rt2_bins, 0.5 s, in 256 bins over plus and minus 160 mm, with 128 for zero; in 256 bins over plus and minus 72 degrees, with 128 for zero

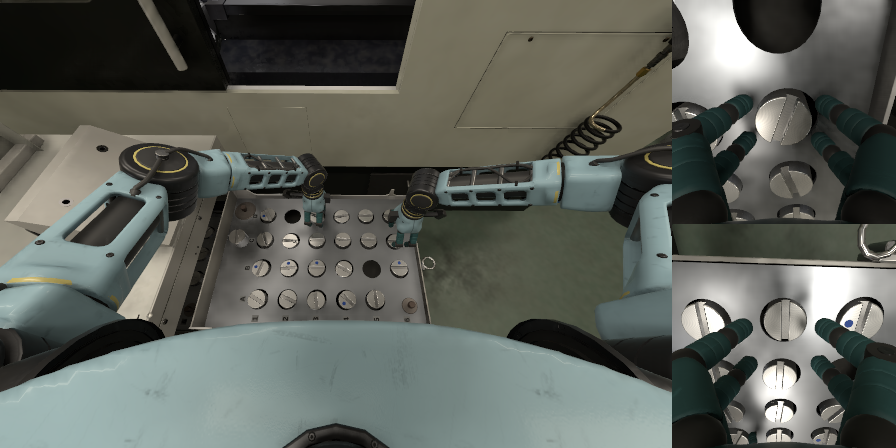R 407 -190 88, 0 0 -100, -100 -3 0, 50, tips 19 -33 131, 19 33 131, -19 33 131, -19 -33 131. L 498 65 40, 0 0 -100, 99 -11 0, 50, tips 19 33 131, 19 -33 131, -19 -33 131, -19 33 131. Base. Head 0 62. Camera 118 -1 698, 47 0 -88, 0 -100 0

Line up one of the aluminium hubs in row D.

0 128 128 128 128 128 128 139 128 128 128 128 128 128 128 128 128 128 128 128 128 128 128 128 128 128 177 128 122 128 128 135 128 128 134 128 128 121 128 128 128 128 128 128
